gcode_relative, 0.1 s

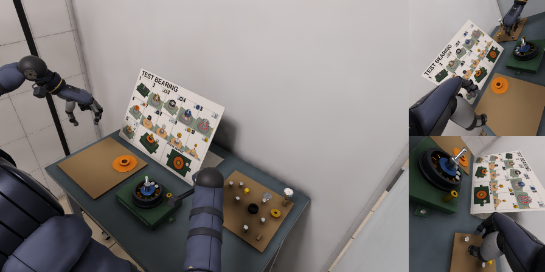R 531 -269 890, 27 -21 -94, 60 80 0, 13, tips 15 27 125, 15 67 126, 7 43 74, -10 40 66, -21 39 59. L 484 195 1014, 0 0 -100, -77 63 0, 47, tips 15 -16 125, 24 -78 126, 7 -78 125, -10 -40 66, -21 -39 59. Base. Camera 20 -510 1568, 70 37 -62, 51 -86 6

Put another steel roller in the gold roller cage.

T1 G91 G1 X-0.1 Y0.1 Z-0.7 A0.0 B0.0 C0.0 S13.4
T2 G91 G1 X0.0 Y0.0 Z0.0 A0.0 B0.0 C0.0 S47.2
